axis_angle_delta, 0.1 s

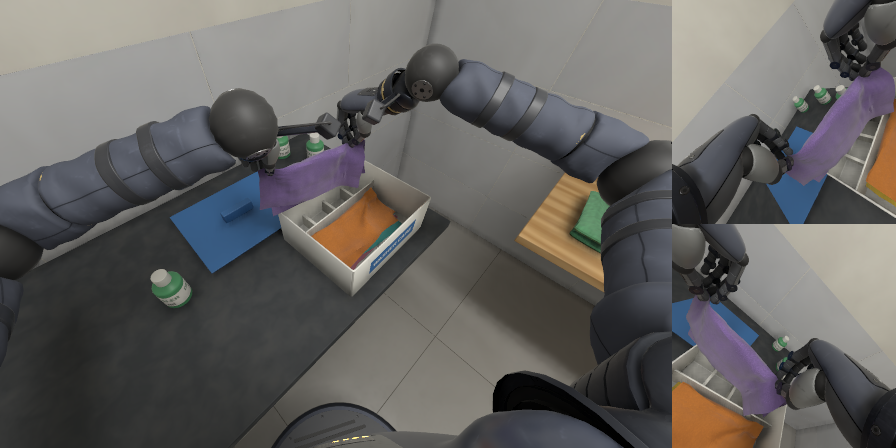R 611 -183 271, 20 5 -98, 82 53 20, 0, tips 16 42 122, 21 56 124, 4 56 125, -13 53 122, -27 55 109. L 565 -6 271, 20 5 -98, -98 5 -20, 0, tips 16 -41 123, 21 -55 125, 4 -55 124, -12 -51 122, -27 -53 109. Base. Head -15 50. Camera 125 -20 606, 62 -17 -77, -26 -97 0

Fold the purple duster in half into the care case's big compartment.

right position: -0.6 -2.5 0.0; rotation: 0.05 0.13 0.99 4.0; thumb: 0.0 0.5 -0.2; index: 0.0 -0.3 -0.1; middle: 0.0 -0.2 -0.1; ring: 0.0 0.0 0.0; little: 0.0 0.0 0.0
left position: -1.9 -2.8 0.1; rotation: 0.03 0.13 0.99 4.5; gripper: 0.0; thumb: 0.1 -0.8 -0.3; index: 0.0 0.7 -0.2; middle: 0.0 0.1 0.0; ring: 0.0 -0.1 0.0; little: 0.0 -0.1 0.0
base: 0.0 0.0 0.0
